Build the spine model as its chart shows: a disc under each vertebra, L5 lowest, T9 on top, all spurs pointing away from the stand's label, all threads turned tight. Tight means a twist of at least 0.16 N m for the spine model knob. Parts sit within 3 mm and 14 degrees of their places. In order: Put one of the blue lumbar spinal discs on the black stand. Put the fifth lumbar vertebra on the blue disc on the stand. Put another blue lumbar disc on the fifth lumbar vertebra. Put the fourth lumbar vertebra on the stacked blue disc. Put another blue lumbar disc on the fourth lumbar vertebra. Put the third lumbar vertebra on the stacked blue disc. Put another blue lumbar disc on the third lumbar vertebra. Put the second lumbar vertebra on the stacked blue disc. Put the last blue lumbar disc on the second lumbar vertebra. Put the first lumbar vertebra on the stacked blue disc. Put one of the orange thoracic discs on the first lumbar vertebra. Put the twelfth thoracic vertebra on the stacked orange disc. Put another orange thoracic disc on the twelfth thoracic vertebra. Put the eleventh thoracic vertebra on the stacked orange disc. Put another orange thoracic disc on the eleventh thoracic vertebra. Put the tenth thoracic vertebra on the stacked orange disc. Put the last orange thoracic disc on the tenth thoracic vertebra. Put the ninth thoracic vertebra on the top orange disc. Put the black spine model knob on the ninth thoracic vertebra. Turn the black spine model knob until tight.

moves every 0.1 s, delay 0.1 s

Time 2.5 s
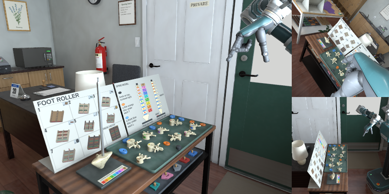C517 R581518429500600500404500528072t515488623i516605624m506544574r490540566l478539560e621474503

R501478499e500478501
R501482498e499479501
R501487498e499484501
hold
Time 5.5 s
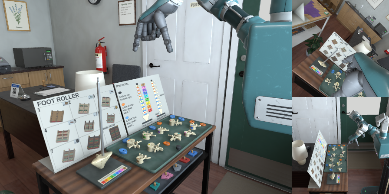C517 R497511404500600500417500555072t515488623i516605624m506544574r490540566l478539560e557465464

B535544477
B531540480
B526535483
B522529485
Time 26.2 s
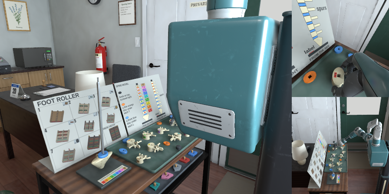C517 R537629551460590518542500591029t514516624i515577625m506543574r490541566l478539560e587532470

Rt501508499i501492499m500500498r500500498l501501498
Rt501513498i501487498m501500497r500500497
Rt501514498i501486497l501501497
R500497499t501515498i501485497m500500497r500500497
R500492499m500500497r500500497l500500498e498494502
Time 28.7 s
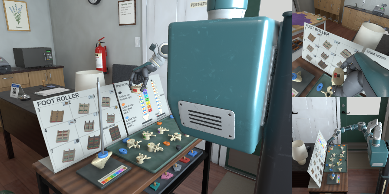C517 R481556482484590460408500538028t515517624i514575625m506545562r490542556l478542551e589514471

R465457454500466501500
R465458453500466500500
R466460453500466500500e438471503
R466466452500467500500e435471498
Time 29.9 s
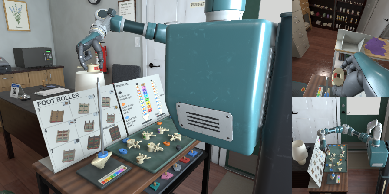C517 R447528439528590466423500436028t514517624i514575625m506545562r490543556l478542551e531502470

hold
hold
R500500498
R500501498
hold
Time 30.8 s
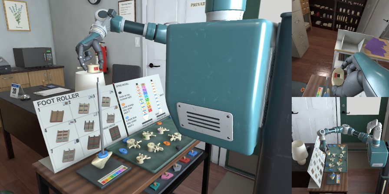C517 R447529439527590466423500437028t514517624i514575625m506545562r490543556l478542551e531502470

R514502482500502500500
R513503484500502500500
R508506489
R503508495
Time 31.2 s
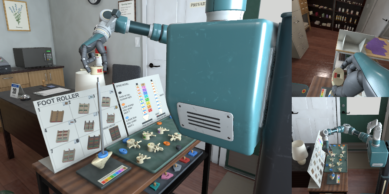C517 R453530433526590465421500439028t514517624i514575625m506545562r490543556l478542551e537503473

R500510498
R500511498e501502501
R500512498
R501513498
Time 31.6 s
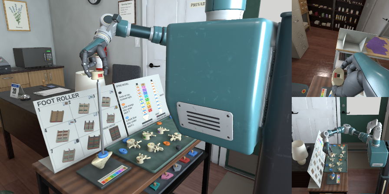C517 R452534433526590465421500439028t514517624i514575625m506545562r490543556l478542551e537505473

R500517499
R500521499
R500532498
R500544498e500518501
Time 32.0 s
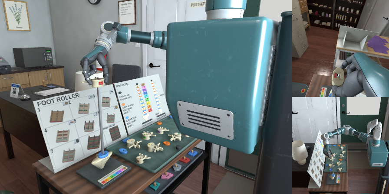C517 R453542433526590465421500439028t514517624i514575625m506545562r490543556l478542551e538508473

R500553498
R499555499500501500500
R500556499
R500557498e499525498
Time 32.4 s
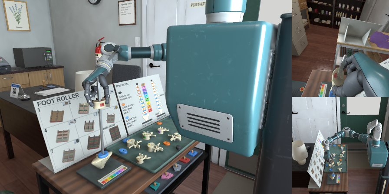C517 R452564433527590465421500439028t514517624i514575625m506545562r490543556l478542551e538517474

R500558498e496524496
R499557499e494527494
R499557499e494529493
R499556499e494528492
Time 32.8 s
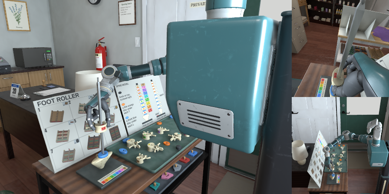C517 R453587433527590465421500439028t514516624i515575625m506545562r490543556l478542551e537527472

R500549499e493525492
R500539499e495520493
R500526499
R500516499
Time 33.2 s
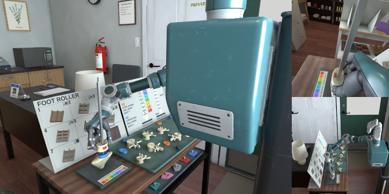C517 R453607432527590465421500439028t514516624i515575625m506545562r490543556l478542551e534539469

R500507499
hold
hold
R499500499t500508499i501493499
Rt499500500i500500501
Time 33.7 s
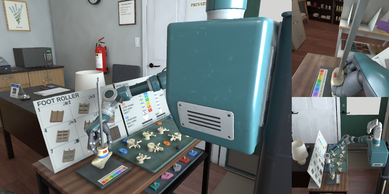C517 R453609433526590465421500439028t515516624i515575625m506545562r490543556l478542551e534540468

R500499499t500499500i500501500
R500497499t500499500i500502500
R498492501t500498500i500502499
R495486505t500498500i500503500
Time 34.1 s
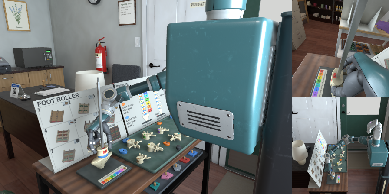C517 R452608433526590465421500439031t515514625i515577625m506545562r490543556l478542551e534539468

R488480513t500494500i500506500m500499504r500498504l501498502
R483476522500501500500t500496500m500498507l500499503
R484476533500505500500t500498500i500504500m500498508r500498507l501498505
R492479542500510500500m500500506l500499503e501487504
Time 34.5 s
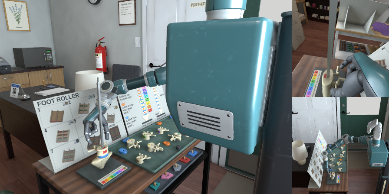C517 R447600440526590465420499440038t515509625i515582625m506543567r490541559l478541553e531537468

R512484548501520500500m500501505
R532488551501529500500r500500502l500500502
R546491551500534500500r500500502
R548491550499536500500m500500501r500500502e576486512
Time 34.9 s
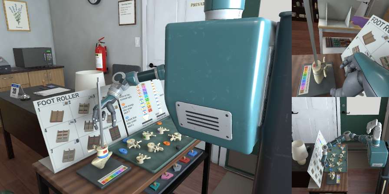C517 R454595460514590459405500468038t515510625i515583625m506543573r490541564l478540557e543532473

R546492548500536500500r500500502l500500502e570484505
R545492548500535500500e565484499
R546493547500535500500e558485495
R547492548500535500500l501499501e555483491
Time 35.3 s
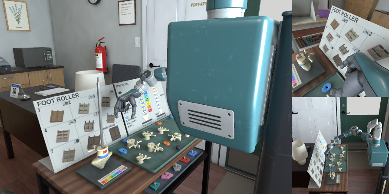C517 R473591480492590457402500518038t515510625i515583625m506543574r490541566l478540559e573525475

R547492547500535499500
R546492547499535499500
R545492547499535500500
R546493547500535500500
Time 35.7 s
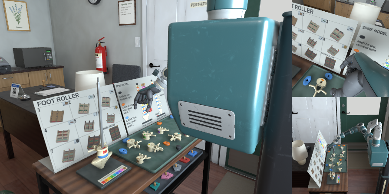C517 R495588502470590468426500568038t515510625i515583625m506543574r490541566l479539560e598518467

R546496545500535500500
R546501543500535500500
R547508542500535500500
R547514540500536499500
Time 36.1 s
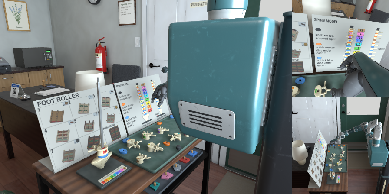C517 R511588518459590483461500592038t515510625i515583625m506543574r490541566l479539560e606517463

R547520539500536499500
R546524539500536500500
R545528539500536500500
R543531540500536499500
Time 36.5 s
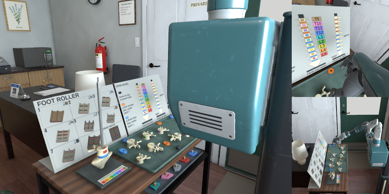C517 R531596535456590505510500599038t515510625i515583625m506543574r490541566l479539560e609517461

R540533540500536499500e474509515
R537534539500535499500
R532529536500532500500
R528527530500528499500
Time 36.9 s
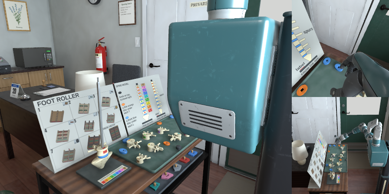C517 R548609552463590524556500583038t515510625i515583625m506543574r490541566l479539560e601520466

R521519521500521499500
R513512512500514499500
R506505505
hold
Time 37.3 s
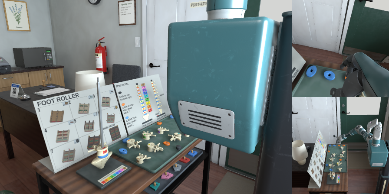C517 R557616561471590533575500566038t515510625i515583625m506543574r490541566l479539560e590526470

hold
R500500498
R499500499t500502500i501497500
R494503501t500504500i501495500
R487508504i500495500
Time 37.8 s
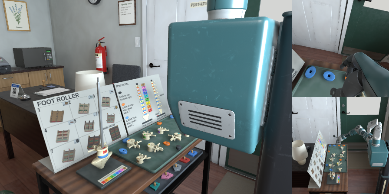C517 R557617561472590533575500566038t515510625i515583625m506543574r490541566l479539560e589527470

R480515506t500504500i500495500
R480519507500499500500t500504500i500496500
R486519504i500497500
R496517500t500504500
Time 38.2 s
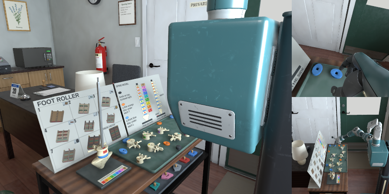C517 R550622564471590533575500566030t515515625i515576625m506543574r490541566l479539560e580532472

R500512498i500496500r500500499l500500499
R500507497t500501500i500499500r500499500l500501500
R498502496t500504500i500496500l500500499
R496501493t500501500i500502500l500500501
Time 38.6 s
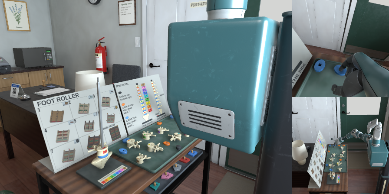C517 R549628565471590533575500566025t515518625i515573625m506543574r490540566l479539559e576536472

R493500492
R493500491i499502500r500501500e496498501
R495498493
R498496496
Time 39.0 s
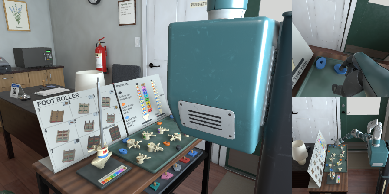C517 R546628562471590533575500566025t515519625i515576625m506543574r490540566l479539560e575535472

R500490498
R502483497
R511476494
R520474491
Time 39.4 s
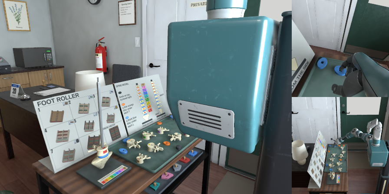C517 R546625562471590533575500566025t515519625i515575625m506543574r490541566l479539560e578533472

R522479491
R516487492
R508494495
hold
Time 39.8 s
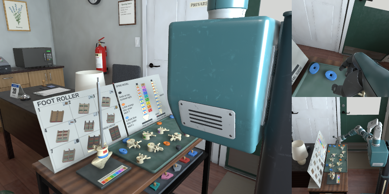C517 R554617559471590533575500566025t515519625i515575625m506543574r490541566l479539560e589526470

hold
hold
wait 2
R501498499
hold
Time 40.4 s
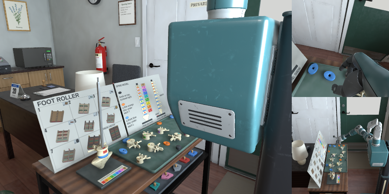C517 R554617559471590533575500566025t515519625i515575625m506543574r490541566l479539560e590526470

R501498499
hold
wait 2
R498503503
R496508509
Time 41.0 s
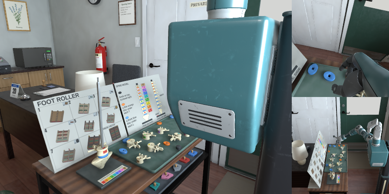C517 R554616559471590533575500566025t515519625i515575625m506543574r490541566l479539560e590526470

R493514516
R492518519500501500500
R494521513
R497521505
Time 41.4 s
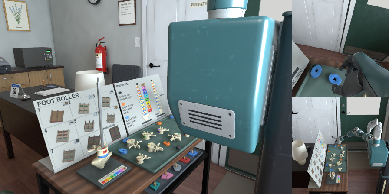C517 R552623566471590532575500566025t515519625i515575625m506543574r490541566l479539560e580532472

R500516500501500500500
R501511498
R501505498
hold
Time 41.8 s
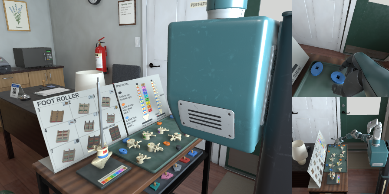C517 R552630567471590533575500566025t515519625i515575625m506543574r490541566l479539560e574538472

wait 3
R499499498t499499499
R498499497i501499500
hold
hold
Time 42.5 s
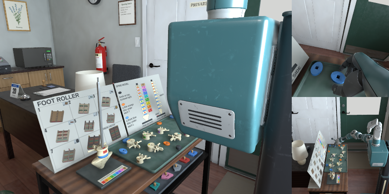C517 R551630567471590533575500566026t515519624i515575625m506543574r490541566l479539560e573539472

hold
Rt501505500i500495499m500500499r500500499l500500499
Rt501510499i501491498m500500497r500500497l501500497
Rt501512498i501489498
Rt501510499i501491499m500500497r500500497l501500497
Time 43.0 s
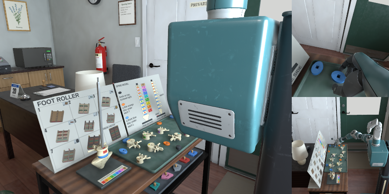C517 R551630567471590533575500566019t515522624i516570624m506543573r490541565l479539559e573539472

Rt500508499i500492499m500500497r500500497l501500497
Rt500509499i500491499m500500497
R500495498t500510498i500490498m500500497r500500497l500500498
R500488498i501490498m500500497r499500497l500500498e502492502
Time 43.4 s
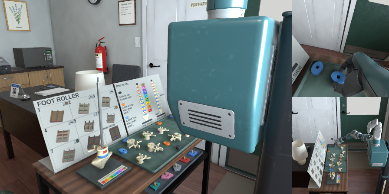C517 R551630567471590533575500566015t515525624i516568625m506543569r491540561l480539555e573539472

R500477497t501511498i502489498m500500497l500500498e510483503
R498465494m500500497r500501497l500501498e518477503
R490460484e524475501
R477461469500498500500i501489497m500501498l500501499e525475499
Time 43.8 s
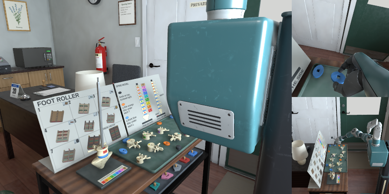C517 R551622567472590533575500566015t515526624i516568625m507543565r490540558l479540553e578532473

R468464457499496500500
R464465452499494500500r499501499l500501499
R465465451500490500500
R466465451500485500500
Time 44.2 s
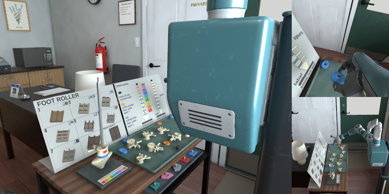C517 R537605550470590531571500570015t515525624i515567625m507544563r490542557l478541552e591521470

R468464451500481500500
R469464450500478500500
R469464450500477500500
R469463451499477500500
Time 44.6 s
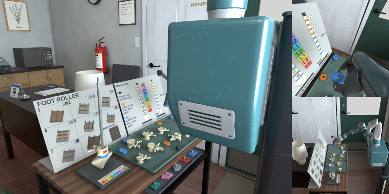C517 R525592533464590524554499584015t515525624i515567625m507544563r490542556l478541551e599518467

R468463451499477500500m500501499r500501499
R468463450500477500500
R469463450500478500500
R469463451500478500500
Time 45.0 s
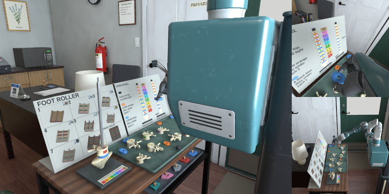C517 R511577514458590511525499597016t515525624i515567625m506545563r490542556l478541551e604516464

R468463451499477501500
R468464451499477501500
R468463451500477500500
R468463451500478500500
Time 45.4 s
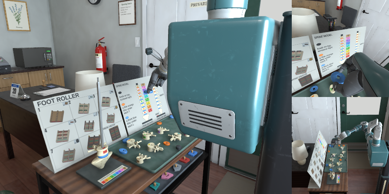C517 R497562494456590498494500600016t515525624i515567625m506545562r490543556l478541551e603515465

R469463451500478500500
R469463451500478500500
R469463451500478500500
R468464451499478500500e471478509
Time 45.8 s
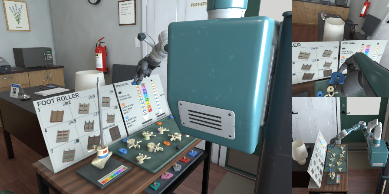C517 R484547475460590485464500593016t515525624i515567625m506545562r490543556l478541551e595513469

R468468451499478500500e470474508
R469472452500480501500
R471480454500481501500
R473485458500483500500
